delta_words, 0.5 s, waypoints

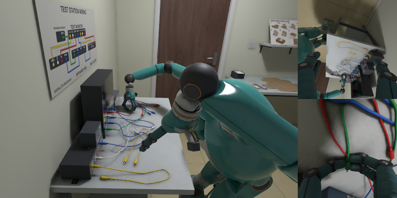R -119 610 1216, 1 97 -25, 83 -15 -54, 5, tips 0 -11 128, 12 12 128, -12 11 130. L 70 315 433, -12 90 41, -97 -1 -26, 126, tips 0 75 145, 12 -74 147, -12 -74 147. Base. Camera 613, 1 38 92, 100 -4 0

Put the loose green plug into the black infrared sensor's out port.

R left 1 up 22 tipaway 0 close 5t500507496i500495499m500491496 L right 0 B500500500
